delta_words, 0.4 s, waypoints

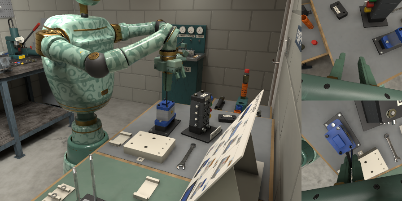R 67 304 949, 0 100 0, 70 0 -72, 5. L 156 330 1227, 30 82 -49, -85 0 -52, 30. Base. Camera 506, 0 35 93, 100 0 0

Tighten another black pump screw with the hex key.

R right 2 down 3 away 4 ccw 1 close 5 L right 1 B500500500
